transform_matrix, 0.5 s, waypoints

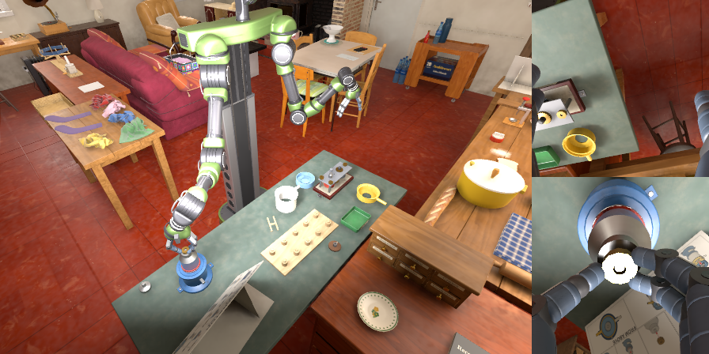R 461 -720 975, 1 1 -100, 51 86 2, 19, tips 0 -21 144, 12 17 146, -12 13 144. L 386 478 1068, 0 0 -100, 34 94 0, 126, tips 0 75 145, 12 -74 147, -12 -74 147. Base. Camera 1136 -902 1875, -56 51 -66, 69 72 -3
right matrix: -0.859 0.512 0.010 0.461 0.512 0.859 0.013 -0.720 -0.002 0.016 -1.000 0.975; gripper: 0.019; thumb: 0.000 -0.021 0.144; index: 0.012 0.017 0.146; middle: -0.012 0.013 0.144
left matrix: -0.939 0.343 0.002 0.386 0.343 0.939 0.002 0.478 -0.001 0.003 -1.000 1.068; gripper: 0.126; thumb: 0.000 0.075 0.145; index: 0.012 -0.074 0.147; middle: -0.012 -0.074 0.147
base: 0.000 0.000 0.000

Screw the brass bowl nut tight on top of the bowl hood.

right matrix: -0.990 0.138 0.007 0.461 0.138 0.990 0.013 -0.718 -0.006 0.014 -1.000 0.976; gripper: 0.004; thumb: 0.000 -0.008 0.141; index: 0.012 0.008 0.143; middle: -0.012 0.011 0.143
left matrix: -0.939 0.343 0.003 0.385 0.343 0.939 0.001 0.479 -0.002 0.002 -1.000 1.068
